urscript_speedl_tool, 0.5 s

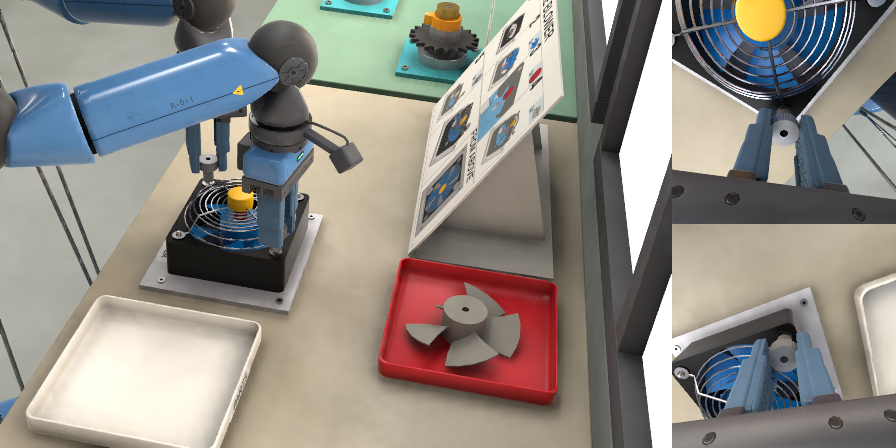R -29 650 896, 0 100 0, -36 0 -93, 25. L -127 649 1040, 1 100 0, -97 1 -24, 24. Base. Camera 746, 4 58 81, 100 -6 0

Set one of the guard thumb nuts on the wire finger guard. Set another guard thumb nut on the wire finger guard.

speedl(in_tool([0.000, 0.000, 0.000, 0.00, -0.01, 2.23]), a=5) # right
rq_move(255) # right
speedl(in_tool([0.000, -0.001, 0.000, 0.00, 0.01, 2.23]), a=5) # left
rq_move(254) # left
set_base([0.000, 0.000, 0.000])
